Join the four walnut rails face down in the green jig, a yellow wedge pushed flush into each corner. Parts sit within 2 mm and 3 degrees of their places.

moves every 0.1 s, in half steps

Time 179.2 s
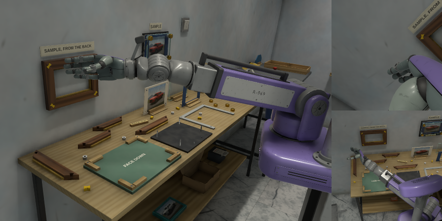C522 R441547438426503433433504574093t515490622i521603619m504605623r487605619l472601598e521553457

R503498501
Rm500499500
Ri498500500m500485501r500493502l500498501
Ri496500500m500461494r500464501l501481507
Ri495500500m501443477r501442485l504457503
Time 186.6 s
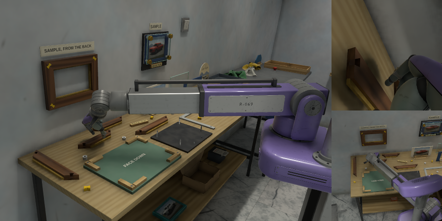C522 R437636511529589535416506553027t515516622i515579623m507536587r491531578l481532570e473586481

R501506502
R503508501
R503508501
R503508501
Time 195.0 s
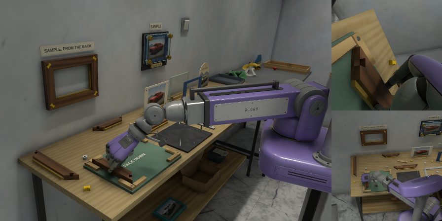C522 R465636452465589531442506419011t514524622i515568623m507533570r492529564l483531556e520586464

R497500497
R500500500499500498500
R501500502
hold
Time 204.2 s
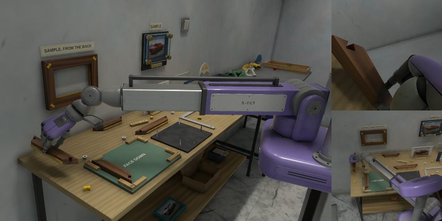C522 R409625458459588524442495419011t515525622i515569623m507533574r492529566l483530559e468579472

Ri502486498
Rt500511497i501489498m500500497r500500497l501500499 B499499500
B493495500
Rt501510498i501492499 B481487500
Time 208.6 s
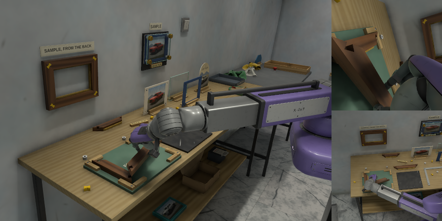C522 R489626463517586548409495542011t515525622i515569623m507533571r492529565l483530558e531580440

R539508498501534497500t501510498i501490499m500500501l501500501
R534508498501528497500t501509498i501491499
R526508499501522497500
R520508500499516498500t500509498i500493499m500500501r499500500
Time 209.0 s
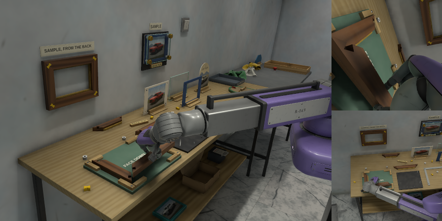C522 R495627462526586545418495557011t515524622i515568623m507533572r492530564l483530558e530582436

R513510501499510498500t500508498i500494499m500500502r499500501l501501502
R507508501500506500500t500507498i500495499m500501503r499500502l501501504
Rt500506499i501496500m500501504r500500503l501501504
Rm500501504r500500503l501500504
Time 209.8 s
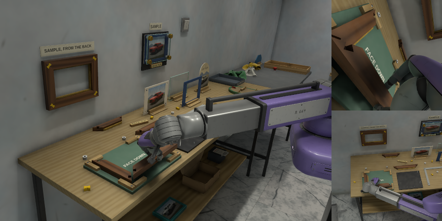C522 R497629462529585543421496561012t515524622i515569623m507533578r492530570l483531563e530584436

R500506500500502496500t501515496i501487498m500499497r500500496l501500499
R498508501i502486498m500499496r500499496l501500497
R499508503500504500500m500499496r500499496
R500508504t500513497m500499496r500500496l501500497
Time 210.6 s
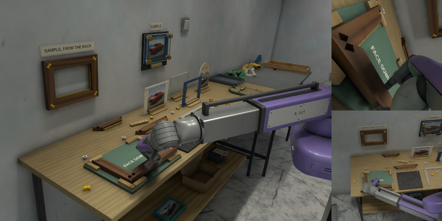C522 R496634463531585543422497563012t515524622i515569623m507533571r492529565l483531558e528587436

R497508499502496499500i501495499m500500504r500501502l501500504
R496504500500494500500t500506499m500500505r500501503l501500504
R493500499500492500500t500508498l501500503
R496500500498494501500t500509498i500493499
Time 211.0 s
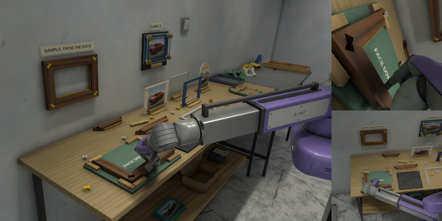C522 R495635462529584545419497559012t515524622i515569623m507533576r492530569l483531561e528589436

R500504500496498502500t501510498i501493499m500500499r499500499
R503504503494500505500r499500498l501500500
R503504503494500505500t501509498i501492499r500500497
R505502502495500504500t501511497i501489498m500500498r500500496l501500499
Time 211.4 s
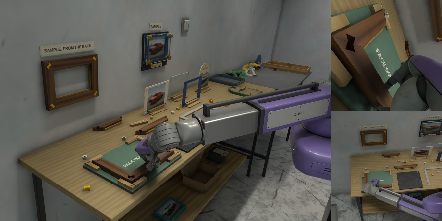C522 R495636462527587542419497559011t515525622i515569623m507533576r492530568l483530561e529589437

R507500501t501512497i501488498m500500497r500500496l501500498
Rm500500496r500499496l501500498
R503500501t501513497i502486498l501500498
Rm500500497
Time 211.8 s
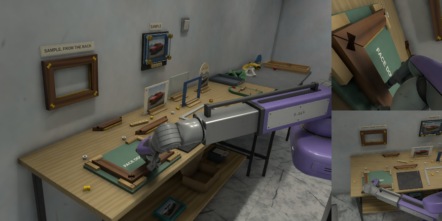C522 R495637462526587541419496559011t515526622i515570623m507533571r492529565l483530558e530589437

Rt501512497r499500498
Rt501509498i501490499
Rt501507498i501492499m500500501l501501501
Rt501506498i501494499m499500503r500501501l501501503
R501498502t501505499m499500505r500501503l501501505
Rm500501506r500500504l501500505
Rm500501505r499500503l501500504
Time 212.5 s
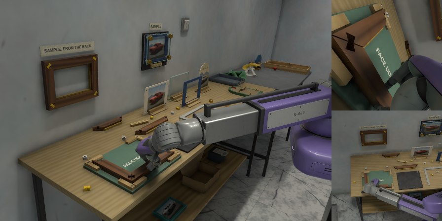C522 R495637462526587541419497559012t515524622i515569623m507533575r492530568l483531561e530589437

R503498501
hold
R501498502
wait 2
R503500501t500505499i500496500m500500501r500500501l500500501
R504500500498500501500t500502500i500499500r500500501
Rt500499500i500501500m500500499r500500499l501500500
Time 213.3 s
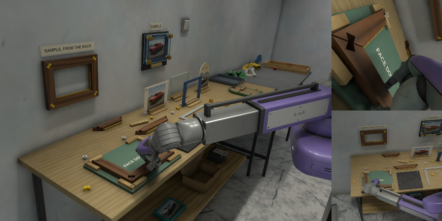C522 R495637462526587541419497559013t515524622i515570623m507534578r492530571l482530563e530589437

Rm500500499r500500499l500500499
Rt500498500
Rt500498500i500501500
Rt500496500i500503500
Rt500494500i500507500m500501503r500500502l500501502
Rt500493500i500510500m500501505r500500504
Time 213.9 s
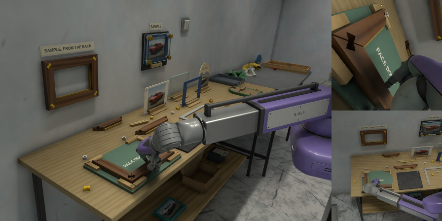C522 R496637462526587541419497559020t515520622i515574623m507534578r492530570l482531562e530589437

Rt500496500i500509499m500501506r500500505l501501502
Ri500503500m499501505r499501505l500501506
R501500502i500498500
Rm500501503r500501502l500501505
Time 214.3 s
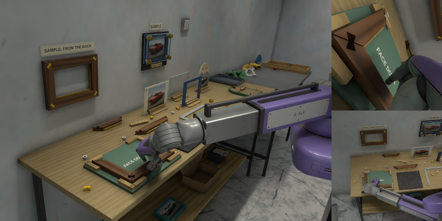C522 R496637462526587541419497559028t515516622i515581623m506535585r491531577l482532568e530589438

Rm500501502r500501501
hold
hold
R501482502l500500501
R499466507499500503500
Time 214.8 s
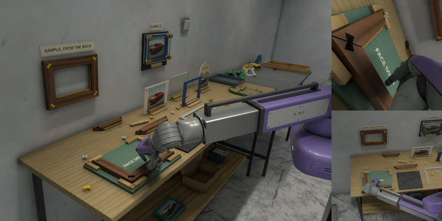C522 R495636462526587541419497559027t515516622i515579623m506536587r491532578l482532570e530589438

R495452522500500511500
R490450542500500520500
R485452564498498529500
R481460581497496537500
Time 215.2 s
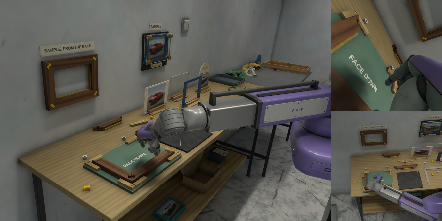C522 R492626472512591540420485558027t515516622i515579623m506536587r491532578l482532570e533582445

R482470591496494539500
R482478598493492538500
R485484605489490535500
R490486610487490534500
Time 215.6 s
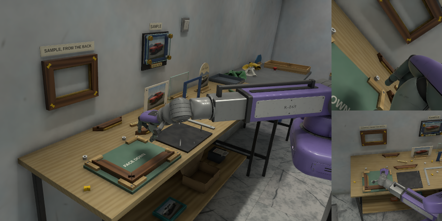C522 R488622489490593535423470556027t515516622i515579623m506536587r491532578l482532570e542581464

R494488614483488530500
R497490617478488525500
R503494619474488520500
R507496619470488516500
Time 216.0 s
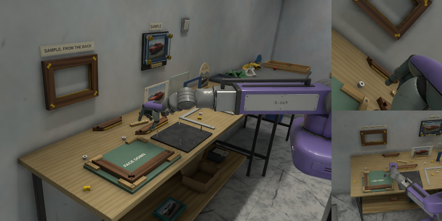C522 R486621511471594520424465555027t515516622i515579623m506536587r491532578l482532570e549581489

R513498619465488511500
R517498613465490505500
R521502607462492499500
R522506598461494496500
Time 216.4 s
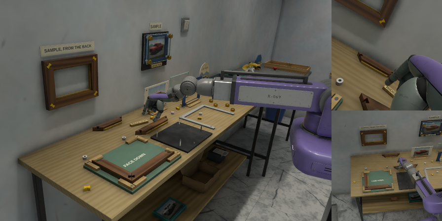C522 R490621535468594491421478557027t515516622i515579623m506536587r491532578l482532570e554580517

R523510591462494493500
R524512583463496490500
R524516573466496489500
R520520555472498491500
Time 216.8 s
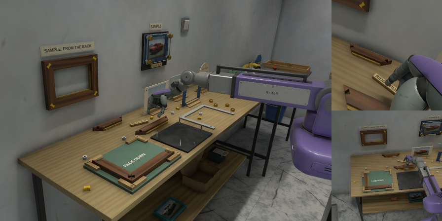C522 R495624550474591467418498557027t515516622i515579623m506536587r491532578l482532570e554579540

R515528539479500492500
R511532526486500493500
R507528515494500496500
R503520507497500499500
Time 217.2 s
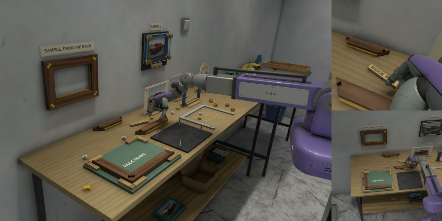C522 R496630555478588459418506557027t515516622i515579623m506536587r491532578l482532570e554583549

R503508501
R502502499
hold
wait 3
R501498497
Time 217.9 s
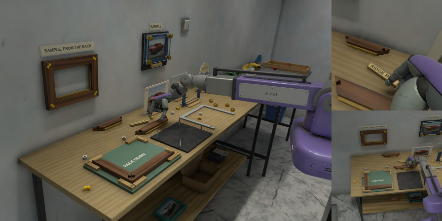C522 R496631555478588459418506557027t515516622i515579623m506536587r491532578l482532570e554585550

hold
hold
hold
R501508502
R501518502
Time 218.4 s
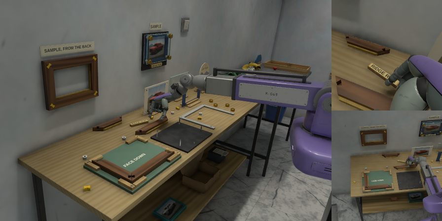C522 R496632555478588459418506557027t515516622i515579623m506536587r491532578l482532570e554585549

R501524502
R501522502
R500520500
R502520499t500501500i500502500
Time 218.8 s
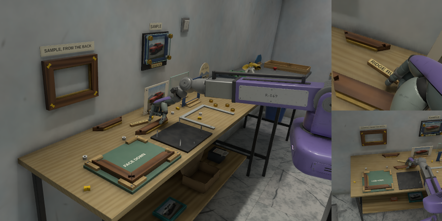C522 R496636555478588458418506557027t515516622i515579623m506536587r491532578l482532570e554589550

R502518499t500504500i500498500
R503512501t500508500i500494500
R501506502t500510500i500492500
Ri500493500
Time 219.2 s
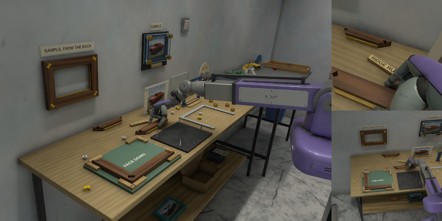C522 R496640555478588458418506557018t515523622i515574623m506536587r491532578l482532570e554592550

R502500499t500503500i500493500
Rt500500499i500494500
Rt501505498i501490499m500499498r500499497l501500499
Rt501511496i501488498m500498496r500499496l501499496
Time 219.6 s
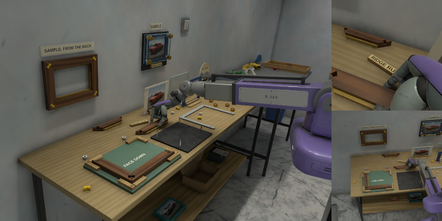C522 R496640555478588459418506557014t515523622i515569623m506536586r491532578l482532570e554592550

Rt501513496m500498496r500499496l502499496
Ri501489498m500498496r500499496l502499496
Rt501512497m500498496r500499496l502500496
R501494502t501511497m500499496r500499496l501499496
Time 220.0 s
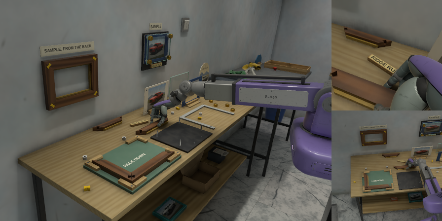C522 R496640555478588459418506557012t515525622i515569623m506534582r491530574l483531565e554592550

R500486500m501499496r500499496l501499496
R499472498m501499496r500499496l500499496
R499456494m500499496r500499496
R494444481500498500500m500499496r500499496l500501498
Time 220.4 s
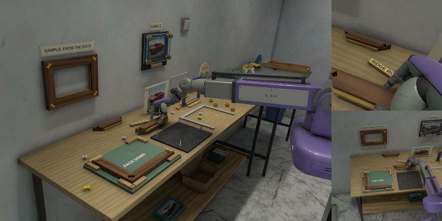C522 R496635554478588459418506557011t515525622i515569623m507532577r492529569l484530559e553588549

R483436462m500499496r500500496
R471440441502500499500m500500496r500500496l500501499
R462454420502500499500
R457468408
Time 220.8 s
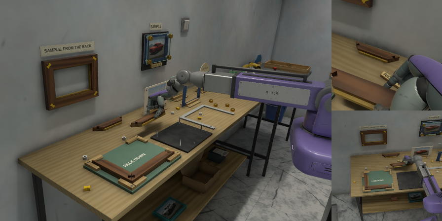C522 R492625546478589459418506557011t515525622i515569623m507532572r492529566l483531557e549578540

R454480402502498499500m500500498r500500497
R453488400
R453492400
R453494400500500500500
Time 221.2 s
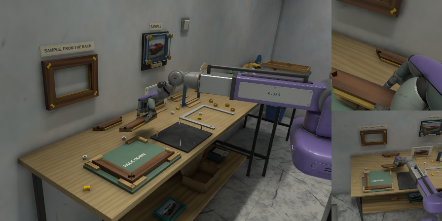C522 R482622526480590460418506556011t515525622i515569623m507532570r492528565l483531557e540576523

R454498402502500499500
R455504404
R454508402
R458510409500500500500
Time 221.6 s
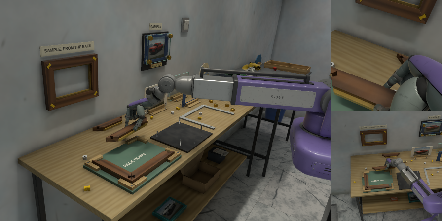C522 R471623503480590462418506556011t515525622i515569623m507532570r492528565l483531557e531577506

R463514422502498499500
R472516438
R480518456
R489516470
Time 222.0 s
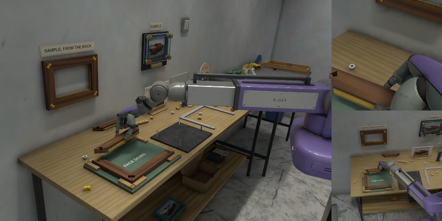C522 R464626490481591462417506556011t515525622i515569623m507532570r492528565l483531557e524580495

R495514485
R499510494
hold
hold
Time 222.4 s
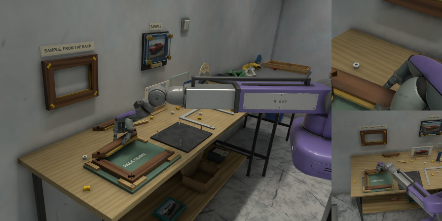C522 R463629487481591462417506556011t515525622i515569623m507532570r492528565l483531557e523582493

hold
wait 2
R503496503t500511497i502488498
hold
hold
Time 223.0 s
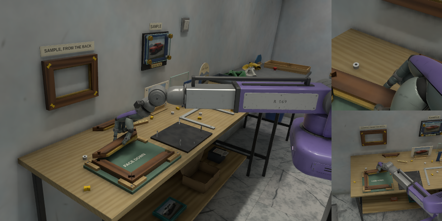C522 R463629488481591462417506556011t514525621i515569623m507532570r492528565l483531557e523582493

hold
R503498501
R503504501498502501500
R503508503498504501500
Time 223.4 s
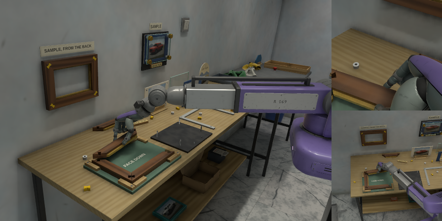C522 R463629488481591462417506556011t514525621i515569623m507532570r492528565l483531557e523582493

R503508503498502501500
R504506500
R504508500500498500500
R504508500
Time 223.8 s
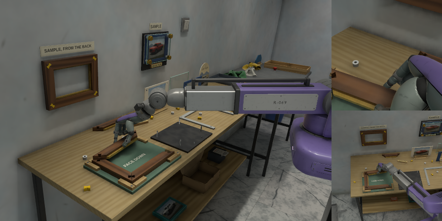C522 R464632487480590461418506556011t514525621i515569623m507532570r492528564l483531557e523584493

R503508501
R503508501
R502508499500502500500
R503506497500504500500t502510498
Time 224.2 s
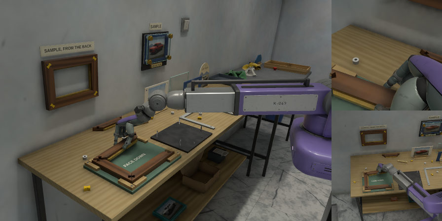C522 R464634487480590462418506557011t514525621i515569623m507532570r492528564l483531557e523586493

R504502494500506500500
R506500493501508502500
R505502496499504503500
R503504501497502503500
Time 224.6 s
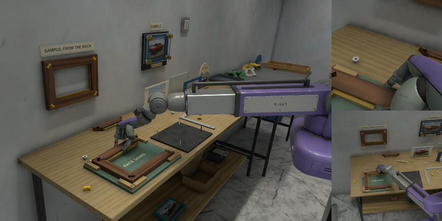C522 R464635486478590462420506560011t515524622i515569623m507532570r492528564l483531557e524587490

R502504504493500503500
R502504504493500503500
R502502505
R501500506499500503500
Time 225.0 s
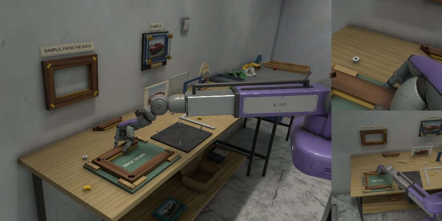C522 R464637486477588459420506560012t515524622i515568623m507532570r492528564l483531557e525589492

R500500504
R501500502
hold
hold
R503500501498500501500t501508498i501493499
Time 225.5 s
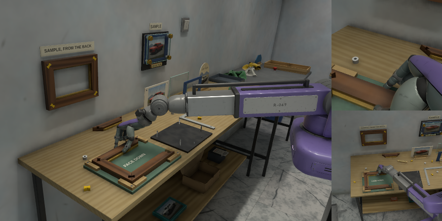C522 R464637487476588459420506560012t515523622i516567623m507532570r492528564l483531557e525590492

Rt500502500i500498500r500500499
Rt500499500i500501500r500500501l501500500
Rr499500500l500500499
Rt500499500r500500499l499500500
Rt500499500i500501500r500500499l500500501
Rt500496500i500503500l500500501
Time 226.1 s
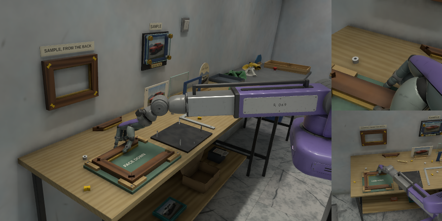C522 R464637487476588458420506560015t515521622i516569623m507532570r492528565l482531556e525590493

Rt500492500i500509500m500500503r500500503l500500502
Rt500492500m499502511r500501506l501499506
Rt500497500m499502508l501499508
Rt500501500m500501505l500501506
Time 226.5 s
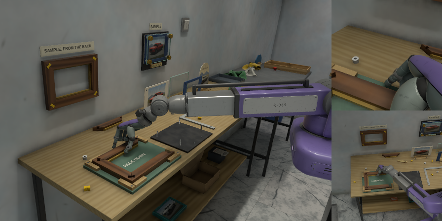C522 R464637486476588458420506560027t515514622i516578623m506534579r492529571l483530563e525590493

Rm500501503r499502505l500501505
Rm500501503r499502505
Rm500501503r500501503
Rm500501503r500501503l500501502
Rm500501503r500500502l500501502
Rm500501503l500501502
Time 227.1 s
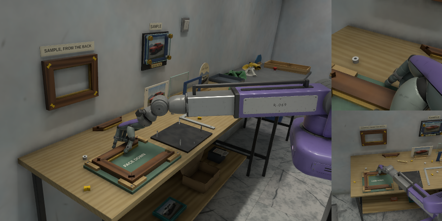C522 R464637486476588458420506560026t515516622i516578623m507535583r491531577l482531567e525590493

Rm500501503l500501503
R501494502l500501503
R502482504
R501468508500502500500
R496454521501510502500
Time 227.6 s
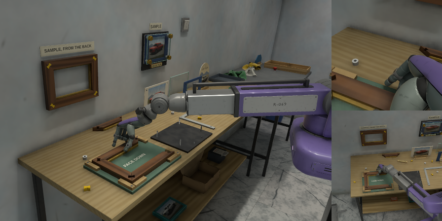C522 R464635487476588458420506560027t515516622i516578623m507536586r491531578l482532570e525588493

R491448539502518504500t500501500i499505500
R486454561504528505500t500505500i499501500
R480464579507534506500t500508500i500497500
R476478585507538506500t500510500i500492500
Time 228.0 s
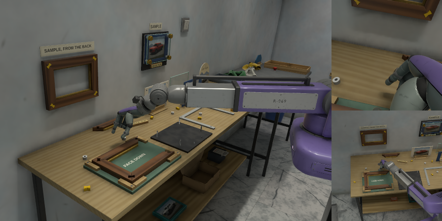C522 R461626496468588464429503571025t515518622i515580623m507536586r491531578l482532570e524581496

R475484588507540506500t500509500
R477490587507540506500t500509500i500494500
R476494585509538505500t500502500i500493500
R475498588509540505500t500503500i500492500
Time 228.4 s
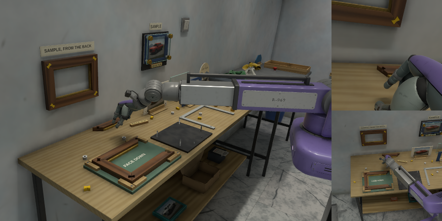C522 R455624516456588480453497588009t515530622i515571623m507536586r491531578l482532570e518581501

R475502588511540504500t500503500i501492499
R475504588511540504500t500503499i500496500
R476508583510540502500t501507498i501493499m500499498r500499497l500500499
R476512585509540500500t500501500i500501500m500500501r500500499l500500501
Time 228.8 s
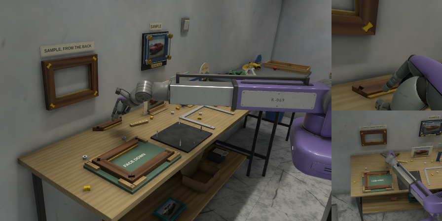C522 R449624534451587498479490597001t515533621i516563622m507536586r491531578l482532570e508583506

R476514583509538500500t500501500i500501500l500500501
R477518576509534500500t499498501i500501500
R480520564509530500500
R486524548506522499500
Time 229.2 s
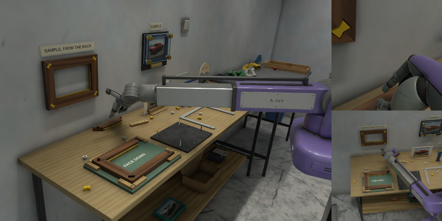C522 R445628550453587515503485599001t515533622i516562622m507536587r491531578l482532570e496588511

R491526535504516500500
R497524519
R500518509500504500500
R502508504500502500500
